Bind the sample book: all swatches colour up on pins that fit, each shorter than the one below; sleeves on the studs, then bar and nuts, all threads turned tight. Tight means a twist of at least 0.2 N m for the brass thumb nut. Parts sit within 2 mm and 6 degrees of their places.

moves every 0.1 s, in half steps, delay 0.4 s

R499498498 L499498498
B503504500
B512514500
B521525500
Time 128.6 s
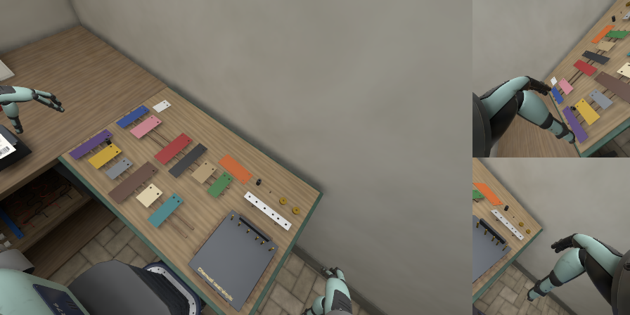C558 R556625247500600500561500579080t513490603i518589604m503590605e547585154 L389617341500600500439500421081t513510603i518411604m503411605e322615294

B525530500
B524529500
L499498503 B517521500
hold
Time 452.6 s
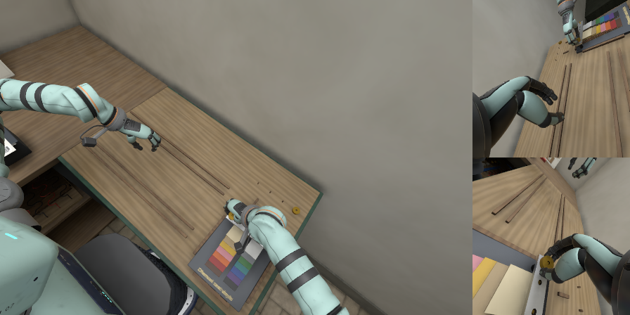C558 R518670298501600499451502587018t512525604i520556605m506555605e559609215 L448645342500600500401500488025t513479604i520442605m505442605e352612349

R500496500503574497500t499499500i500501500
R500496500503526497500t500499500i500502500m500502500
R499496498499468498500t501499500i500503500m500503500
R499498496498418501500t501498500i500504500m500504500
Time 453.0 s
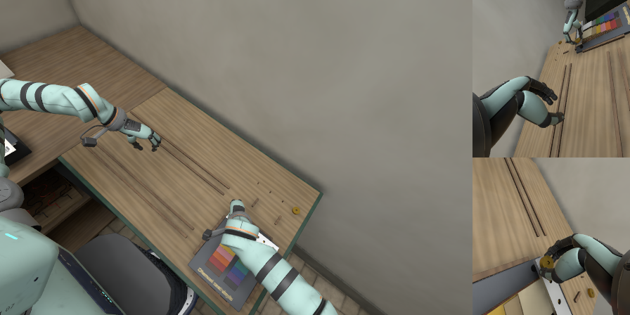C558 R517670298499600498525502597019t513525604i521557605m505556605e559611219 L448645342500600500401500488025t513479604i520442605m505442605e352612349

R501498497500396500500t501497500i500502500
R503496497503394501500
R501496497503398501500t501497500
R501496502503402501500
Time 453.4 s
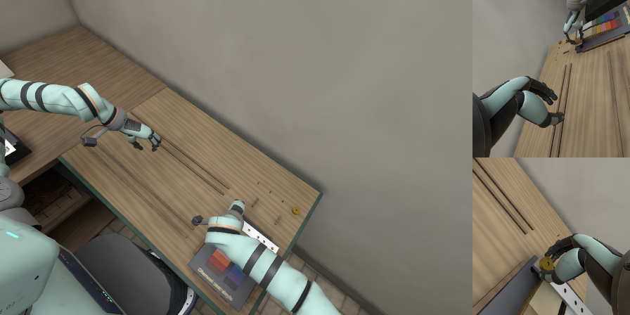C558 R517670298500600499545501589024t511522604i520559605m505557605e558611224 L448645342500600500401500488025t513479604i520442605m505442605e352612349

R501496504501402502500
R501496502501396502500
R498496501501390502500
R497496499499386503500
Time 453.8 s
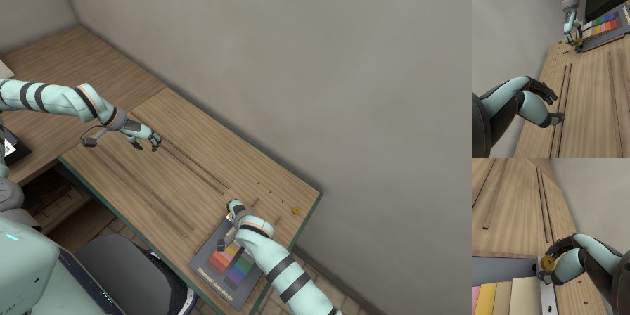C558 R518670298501600499469502595029t512519604i520561605m505560605e559608214 L448645342500600500401500488025t513479604i520442605m505442605e352612349

R497496499499386503500t500504500i500496500m500497500
R496498500500388500500t500505500m500496500
R497498499500406500500i500496500m500501500
R499496498500448500500t500504500i499496500
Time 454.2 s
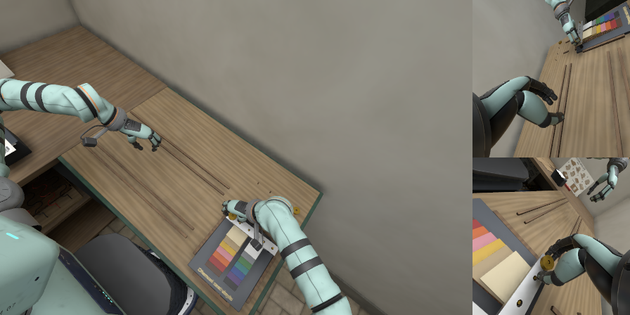C558 R518670299501600500411501546030t513518604i520561605m505560605e558613221 L448645342500600500401500488025t513479604i520442605m505442605e352612349

R499496498i499499500m500499500
Rt501508498i499496499m500494499
Rt501511496i499494498m500492498
hold
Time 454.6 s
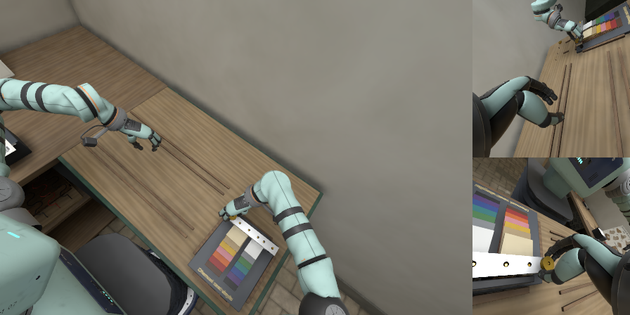C558 R518670299500600501405500469023t513522604i521558605m505558605e554617238 L448645342500600500401500488025t513479604i520442605m505442605e352612349

R499498498499502498500t501511497i499492498m500494498
R499496496500534500500e508494477
R499496496500574500500
R500498496500594500500t501513497
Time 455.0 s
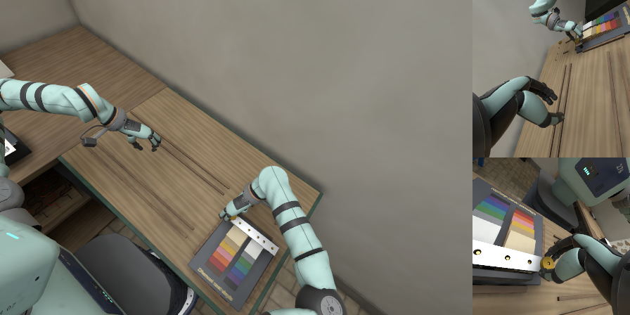C558 R518670299500600501407500462020t513524604i520557605m505557605e553617240 L448645342500600500401500488025t513479604i520442605m505442605e352612349

R500498496500600500500t502515496m499494499
R501498497500602500500t503516495i499492498m499493498
R501498497503602501500t503517495i499491498e509468438
R499498498503598501500
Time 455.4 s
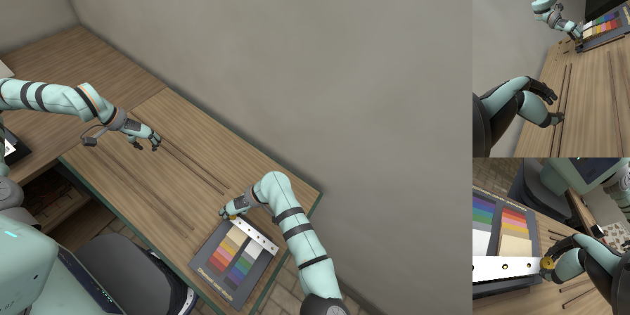C558 R518670299501600500401501489019t512524604i520556605m506556604e555616234 L448645342500600500401500488025t513479604i520442605m505442605e352612348

R499498498502596499500i498490497
R499498496500596500500
R499498496501594502500
R499498498502596499500
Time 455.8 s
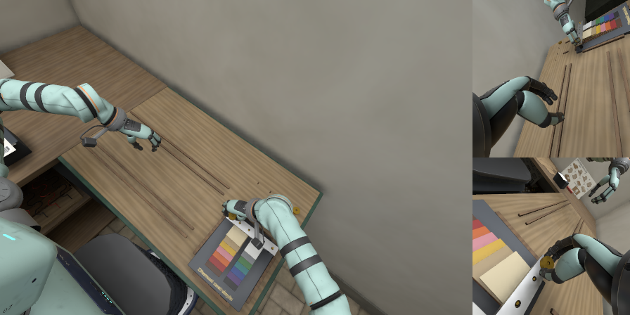C558 R518670299501600499420501561018t512525604i520556605m505556605e559612219 L448645342500600500401500488025t513479604i520442605m505442605e352612349

R499498498502600499500t503515495
R500496500502602499500t501507498i499495499m500497499
R500496500501600497500t499500500i500501500m500501500
R500496500501572497500t500499500
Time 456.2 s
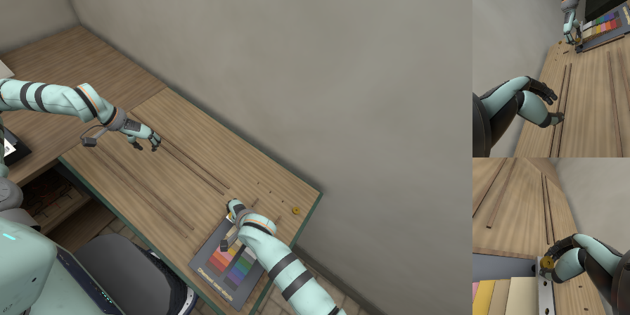C558 R517670298500600498480502598018t512525604i520556605m505556605e559606215 L448645342500600500401500488025t513479604i520442605m505442605e352612349

R500496500499532498500t500499500i500502500m500502500
R501498497497480499500t501499500i500503500m500502500
R500498496497426499500t501499500i500504500m500504500
R500498496500398500500t501498500i500502500m500502500
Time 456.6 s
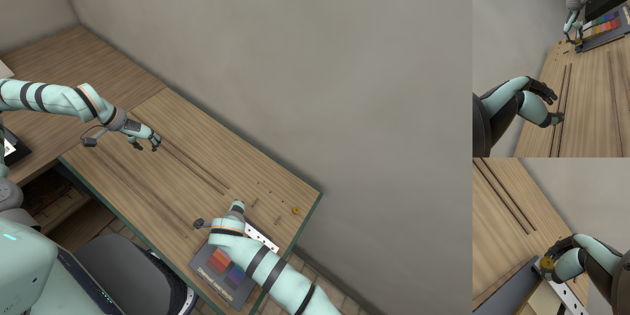C558 R517670298499600500553501585020t512524604i520557605m505556605e557609227 L448645342500600500401500488025t513479604i520442605m505442605e352612349

R500500496500392500500t501497500i500501500
R501500497500394500500t501497500m500501500
R502496499501398502500
R503494501501400504500
